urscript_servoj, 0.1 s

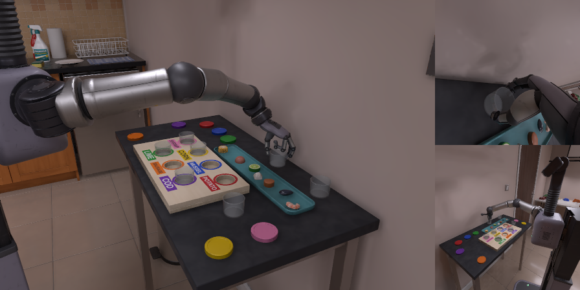R joints 103 33 50 59 77 67 -84, 643 -318 896, 0 0 -100, 45 -89 0, 45, tips 13 10 105, 20 67 106, 5 67 105, -8 34 53. Torso joints 759. Base. Camera -124 -900 1336, 61 69 -40, 74 -67 -2
servoj([1.7913, 0.5785, 0.8777, 1.0351, 1.3483, 1.1753, -1.4686])
rq_move(114)
set_thumb([0.013, 0.010, 0.105])
set_index([0.020, 0.067, 0.106])
set_middle([0.005, 0.067, 0.105])
set_ring([-0.008, 0.034, 0.053])
set_torso([0.759])
set_base([0.000, 0.000, 0.0000])

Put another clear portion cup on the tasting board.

servoj([1.8799, 0.6230, 0.8713, 1.1608, 1.3425, 1.2406, -1.4280])
rq_move(162)
set_thumb([0.013, 0.022, 0.104])
set_index([0.020, 0.060, 0.105])
set_middle([0.005, 0.060, 0.104])
set_ring([-0.008, 0.034, 0.052])
